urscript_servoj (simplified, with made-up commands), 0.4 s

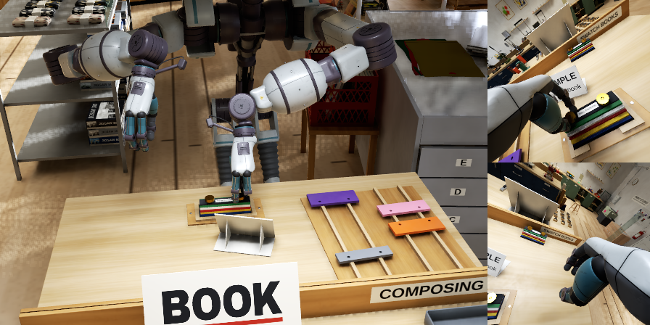R joints 95 68 -56 116 -123 94 -116, 691 -403 275, 1 0 -100, 90 -44 1, 42, tips 21 27 154, 34 89 155, 9 89 155. L joints 119 14 -109 103 54 -71 97, 703 -144 74, 0 0 -100, -100 5 0, 0, tips 7 -43 153, 38 -73 155, 9 -55 87. Torso joints 486. Base. Camera 2136 -361 1022, -85 14 -50, 17 99 -2
right: servoj([1.6618, 1.1935, -0.9799, 2.0169, -2.1493, 1.6442, -2.0191])
right: rq_move(165)
right: set_thumb([0.021, 0.027, 0.154])
right: set_index([0.034, 0.089, 0.155])
right: set_middle([0.009, 0.089, 0.155])
left: servoj([2.0758, 0.2531, -1.9105, 1.7898, 0.9344, -1.2447, 1.6898])
left: rq_move(254)
left: set_thumb([0.007, -0.043, 0.153])
left: set_index([0.038, -0.073, 0.155])
left: set_middle([0.009, -0.055, 0.087])
set_torso([0.486])
set_base([0.000, 0.000, 0.0000])

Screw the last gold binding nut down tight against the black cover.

right: set_middle([0.009, 0.090, 0.154])
left: servoj([2.0745, 0.2524, -1.9114, 1.7893, 0.9360, -1.2427, 1.6867])
left: rq_move(231)
left: set_thumb([0.013, -0.035, 0.153])
left: set_index([0.032, -0.082, 0.154])
set_base([0.000, 0.000, -0.0001])
